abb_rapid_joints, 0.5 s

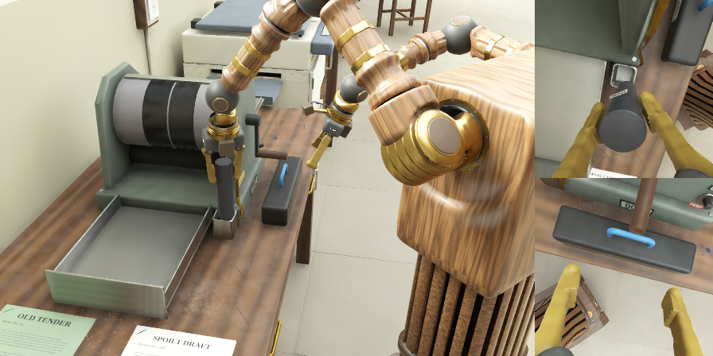R joints 99 8 67 91 80 48 -135, 501 77 152, 29 30 -91, 71 -70 0, 100. L joints 136 2 -24 103 42 -33 -71, 481 366 193, 16 -6 -99, -32 -95 0, 38. Torso joints 368. Camera -423 848 793, 71 -48 -51, -56 -83 0
T_ROB_R: MoveAbsJ [99.1,7.5,66.7,90.8,79.8,48.4,-135.4], vmax, fine, tool0;
T_ROB_R: g_MoveTo 99.8;
T_ROB_L: MoveAbsJ [135.8,1.8,-23.6,103.4,41.7,-32.5,-71.2], vmax, fine, tool0;
T_ROB_L: g_MoveTo 38.1;
Set_torso [367.8];

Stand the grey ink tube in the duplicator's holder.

T_ROB_R: MoveAbsJ [99.1,7.6,66.7,90.7,79.9,48.4,-135.5], vmax, fine, tool0;
T_ROB_L: MoveAbsJ [133.4,0.7,-23.0,98.2,41.0,-34.9,-69.1], vmax, fine, tool0;
T_ROB_L: g_MoveTo 20.0;
